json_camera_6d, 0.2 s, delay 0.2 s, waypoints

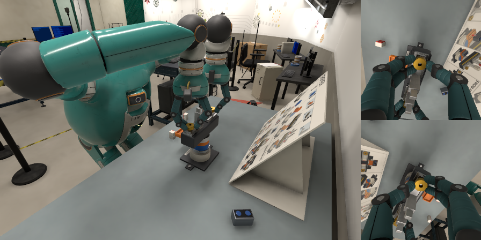R 28 12 508, 1 87 50, -100 -3 8, 16, tips 0 -19 144, 12 14 145, -12 15 145. L 106 -41 599, 2 87 50, 92 18 -36, 17, tips 0 17 145, 12 -18 146, -12 -15 146. Base. Camera 433, -2 -87 -50
{"right": {"position": [0.028, 0.012, 0.508], "rotation": [-0.089, 0.495, -0.864, -0.996, -0.031, 0.085], "gripper": 0.016, "thumb": [0.000, -0.019, 0.144], "index": [0.012, 0.014, 0.145], "middle": [-0.012, 0.015, 0.145]}, "left": {"position": [0.106, -0.041, 0.599], "rotation": [0.402, -0.462, 0.790, 0.915, 0.184, -0.358], "gripper": 0.017, "thumb": [0.000, 0.017, 0.145], "index": [0.012, -0.018, 0.146], "middle": [-0.012, -0.015, 0.146]}, "base": [0.000, 0.000, 0.000]}

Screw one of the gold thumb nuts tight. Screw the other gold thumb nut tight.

{"right": {"position": [0.027, 0.012, 0.507], "rotation": [-0.819, 0.296, -0.491, -0.573, -0.393, 0.719], "gripper": 0.001, "thumb": [0.000, -0.013, 0.142], "index": [0.012, 0.010, 0.143], "middle": [-0.012, 0.010, 0.144]}, "left": {"position": [0.105, -0.041, 0.597], "rotation": [0.960, -0.154, 0.234, 0.280, 0.473, -0.836], "gripper": 0.001, "thumb": [0.000, 0.009, 0.142], "index": [0.012, -0.011, 0.144], "middle": [-0.012, -0.011, 0.144]}, "base": [0.000, -0.001, 0.000]}
